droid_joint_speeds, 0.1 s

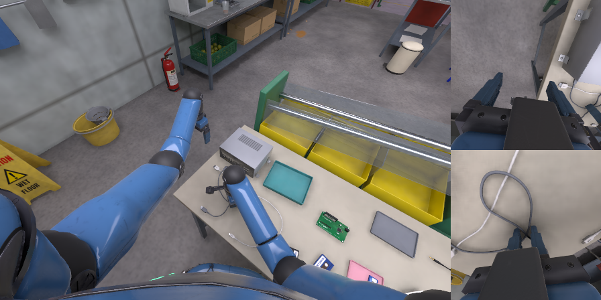R joints -35 10 93 0 -103 101, 420 25 812, 0 0 -100, -91 -41 0, 23. L joints 0 47 49 0 -96 -31, 690 218 905, 0 0 -100, -51 -86 0, 94. Torso joints 688. Base. Camera 104 10 1606, 59 8 -80, 14 -99 0

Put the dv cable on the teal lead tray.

[0.00, -0.01, 0.00, -0.01, 0.01, 0.00, 0.79, 0.00, 0.00, -0.01, 0.00, 0.00, 0.00, 0.00, 0.000, 0.000, 0.000, 0.00]
